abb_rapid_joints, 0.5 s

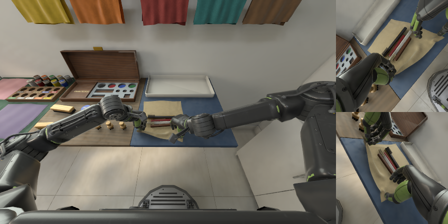R joints 93 36 -114 129 -144 60 -98, 397 -45 838, 4 1 -100, 86 51 4, 42, tips 15 18 124, 21 75 125, 4 75 125, -12 76 122, -27 78 109. L joints 53 47 -59 125 54 -85 48, 405 135 849, -20 1 -98, -92 35 19, 0, tips 15 -50 120, 22 -55 125, 5 -54 124, -13 -52 121, -28 -53 109. Torso joints 362. Base. Head 0 49. Camera 100 1 1328, 66 0 -75, 0 -100 0
T_ROB_R: MoveAbsJ [93.4,35.7,-114.0,128.9,-143.7,60.1,-98.1], vmax, fine, tool0;
T_ROB_R: g_MoveTo 42.0;
T_ROB_R: Set_thumb [15.0,18.2,124.3];
T_ROB_R: Set_index [21.2,75.2,125.3];
T_ROB_R: Set_middle [4.1,75.3,125.4];
T_ROB_R: Set_ring [-12.5,76.1,121.5];
T_ROB_R: Set_little [-27.3,77.6,108.7];
T_ROB_L: MoveAbsJ [53.3,47.3,-59.4,124.6,54.1,-84.6,47.7], vmax, fine, tool0;
T_ROB_L: g_MoveTo 0.0;
T_ROB_L: Set_thumb [14.6,-49.7,120.0];
T_ROB_L: Set_index [21.7,-55.5,124.7];
T_ROB_L: Set_middle [4.6,-53.8,124.1];
T_ROB_L: Set_ring [-12.6,-52.0,121.4];
T_ROB_L: Set_little [-27.9,-53.5,109.2];
Set_torso [362.1];
Set_base [0.0,0.0,0.0];
Set_head [0.1,48.7];

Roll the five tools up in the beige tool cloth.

T_ROB_R: MoveAbsJ [90.3,35.3,-115.0,127.5,-147.5,59.6,-97.3], vmax, fine, tool0;
T_ROB_R: g_MoveTo 41.8;
T_ROB_R: Set_thumb [15.1,18.4,124.2];
T_ROB_R: Set_index [21.2,74.9,125.4];
T_ROB_R: Set_middle [4.1,75.3,125.5];
T_ROB_R: Set_ring [-12.5,76.3,121.5];
T_ROB_R: Set_little [-27.3,77.7,108.7];
T_ROB_L: Set_thumb [17.1,-57.9,116.2];
T_ROB_L: Set_index [20.2,-46.1,120.6];
T_ROB_L: Set_middle [4.0,-52.1,123.0];
T_ROB_L: Set_ring [-12.6,-52.2,121.6];
T_ROB_L: Set_little [-27.8,-53.4,109.3];
Set_base [-0.1,0.0,0.0];
